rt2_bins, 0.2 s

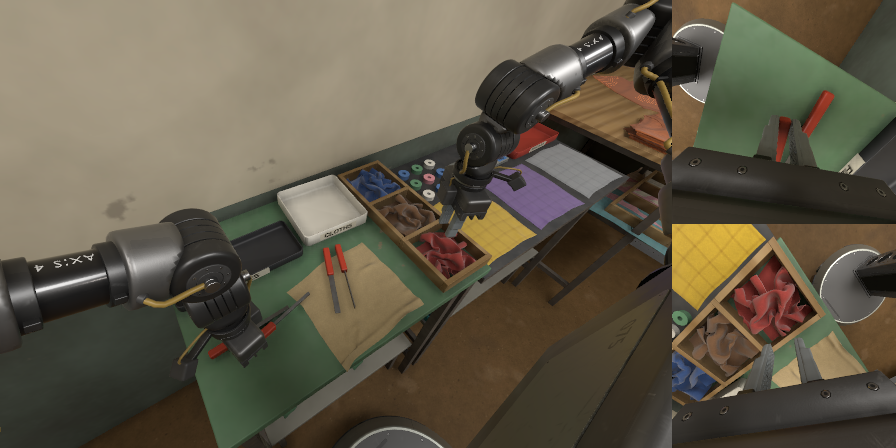R 389 -301 142, 0 0 -100, -87 50 0, 29. L 444 167 49, 0 0 -100, 98 18 0, 15. Base. Camera 198 175 615, 52 -43 -74, -60 -80 5

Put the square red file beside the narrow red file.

0 128 128 128 128 128 128 189 131 141 128 127 128 113 239 128 128 128
